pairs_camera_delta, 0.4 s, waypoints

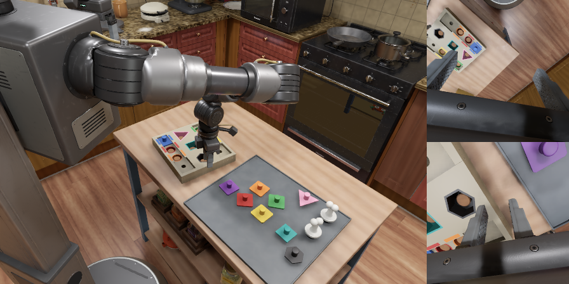R -19 67 1093, -2 77 64, 30 61 -73, 32. L -334 -290 874, -2 77 64, -92 -26 28, 110. Base. Camera 832, 2 -77 -64

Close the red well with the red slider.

R: position x=+121 y=+77 z=-84 rotation rx=-0.5 ry=+7.4 rz=+6.2 | L: position x=+0 y=+0 z=+0 | base forward=+0 left=+0 turn_left=+0.0
